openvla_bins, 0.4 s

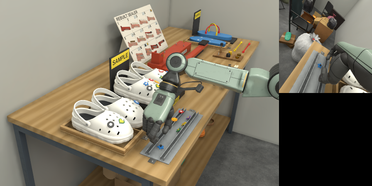R 70 156 1038, -2 87 49, -58 39 -72, 21, tips 22 28 128, 23 84 130, 8 52 89, -13 48 80. Base. Camera 644, 2 -88 -47

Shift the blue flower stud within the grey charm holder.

128 133 132 103 123 103 46 128 128 128 128 128 128 128 128 128 128 128 128 128 128 128
